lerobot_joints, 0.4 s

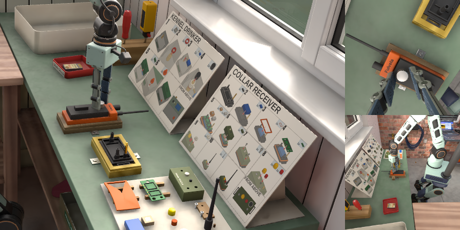R joints -23 21 -2 121 1 37 48, 407 148 900, 0 0 -100, -47 -88 -1, 34. Torso joints 339. Base. Camera 415 -1330 1697, 12 87 -49, 99 -7 13
{"j1.pos": -23.1, "j2.pos": 21.5, "j3.pos": -1.9, "j4.pos": 121.0, "j5.pos": 1.4, "j6.pos": 37.4, "j7.pos": 48.4, "grip.pos": 25, "t1.pos": 339.5, "forward.pos": 0.0, "left.pos": 0.0, "turn_left.pos": 0.0}

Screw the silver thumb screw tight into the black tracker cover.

{"j1.pos": -13.1, "j2.pos": 21.7, "j3.pos": 9.5, "j4.pos": 120.8, "j5.pos": -5.3, "j6.pos": 37.7, "j7.pos": 4.3, "grip.pos": 25, "t1.pos": 339.5, "forward.pos": 0.0, "left.pos": 0.0, "turn_left.pos": 0.0}
